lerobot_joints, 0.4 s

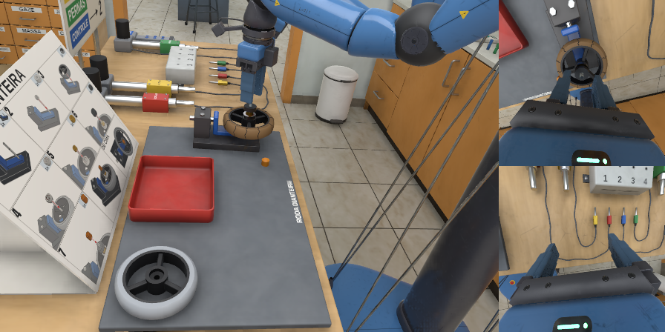R joints 29 1 112 0 -86 142, 474 -430 162, 40 -22 -89, 10 -96 28, 94. L joints -42 36 61 0 -98 -168, 499 -162 146, 0 0 -100, -51 -86 0, 42. Torso joints 830. Camera 617 651 532, -13 -80 -59, -99 9 10
{"right_j1.pos": 28.6, "right_j2.pos": 0.5, "right_j3.pos": 112.4, "right_j4.pos": 0.0, "right_j5.pos": -86.0, "right_j6.pos": 142.4, "right_grip.pos": 100, "left_j1.pos": -42.1, "left_j2.pos": 36.4, "left_j3.pos": 61.1, "left_j4.pos": -0.2, "left_j5.pos": -97.6, "left_j6.pos": -168.5, "left_grip.pos": 44, "t1.pos": 830.4}

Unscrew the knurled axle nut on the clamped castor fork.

{"right_j1.pos": 28.6, "right_j2.pos": 0.5, "right_j3.pos": 112.4, "right_j4.pos": 0.0, "right_j5.pos": -86.0, "right_j6.pos": 142.4, "right_grip.pos": 100, "left_j1.pos": -41.9, "left_j2.pos": 36.4, "left_j3.pos": 56.1, "left_j4.pos": 0.2, "left_j5.pos": -92.5, "left_j6.pos": -168.6, "left_grip.pos": 44, "t1.pos": 830.4}
